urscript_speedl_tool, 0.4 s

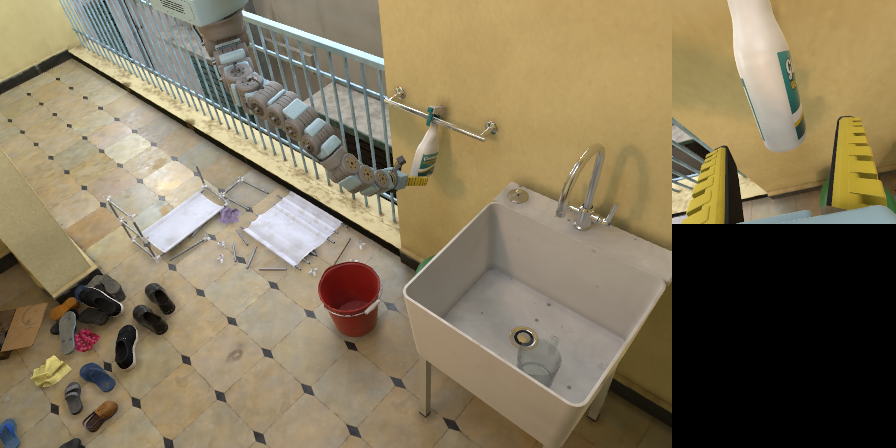R 90 1298 1473, 63 46 63, 71 0 -71, 92. Base. Camera 2145, -11 71 69, 99 15 0

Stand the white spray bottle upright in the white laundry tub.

speedl(in_tool([0.003, 0.000, 0.096, 0.01, 0.10, 0.00]), a=5)
rq_move(0)
set_base([0.000, 0.000, 0.000])
